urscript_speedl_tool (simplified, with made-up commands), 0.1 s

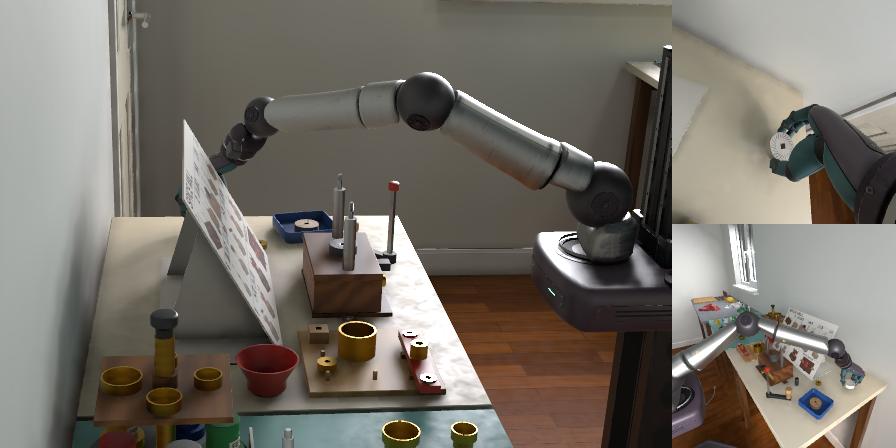R -226 768 2045, 1 100 0, -98 0 20, 40, tips 15 19 124, 24 74 125, 6 75 125, -10 43 57, -22 42 52. Base. Camera 801, 1 35 94, 100 -4 0

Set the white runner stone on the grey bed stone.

speedl(in_tool([0.032, -0.171, -0.116, 0.01, -0.01, -0.28]), a=5)
rq_move(188)
set_thumb([-0.009, -0.019, 0.010])
set_index([0.000, 0.009, 0.000])
set_middle([0.000, 0.017, 0.007])
set_ring([-0.010, 0.007, -0.006])
set_little([0.000, 0.000, 0.000])
set_base([0.000, 0.000, 0.00])
